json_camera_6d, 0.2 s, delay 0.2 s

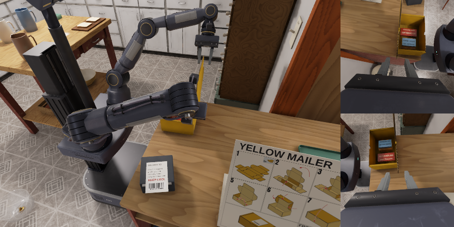R 75 6 710, 18 19 96, 97 13 -21, 40. L 168 -255 970, -10 98 18, -97 -14 21, 41. Base. Camera 710, -5 -71 -70
{"right": {"position": [0.075, 0.006, 0.710], "rotation": [0.170, -0.972, 0.160, 0.968, 0.135, -0.211], "gripper": 0.040}, "left": {"position": [0.168, -0.255, 0.970], "rotation": [-0.227, 0.154, -0.962, -0.969, -0.136, 0.207], "gripper": 0.041}, "base": [0.000, 0.000, 0.000]}

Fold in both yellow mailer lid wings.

{"right": {"position": [0.084, 0.014, 0.749], "rotation": [0.164, -0.974, 0.153, 0.971, 0.132, -0.202], "gripper": 0.040}, "left": {"position": [0.163, -0.215, 0.978], "rotation": [-0.227, 0.158, -0.961, -0.969, -0.137, 0.206], "gripper": 0.041}, "base": [0.000, 0.000, 0.000]}
